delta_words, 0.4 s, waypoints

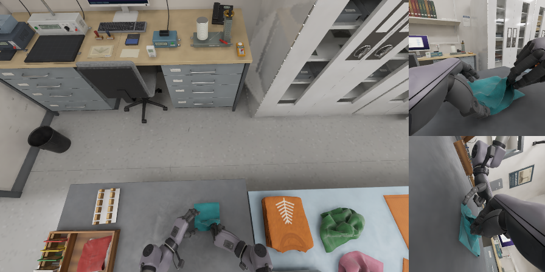R 55 894 -88, -28 75 60, -93 -37 4, 0, tips 14 39 126, 20 47 124, 5 50 127, -12 43 55, -28 40 51. L -41 901 -65, 65 72 26, -7 39 -92, 73, tips 16 -3 124, 24 -91 126, 5 -91 126, -11 -40 66, -27 -37 60. Base. Camera 1732, 0 91 41, 100 0 0

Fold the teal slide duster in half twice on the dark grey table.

R down 1 away 2 tipaway 0 open 1t502517494i499495498m500492496r500499500l500499501 L left 1 down 2 away 1 tipaway 1 open 1t492501499i500500500m500501500r500500500l500500500 B500500500
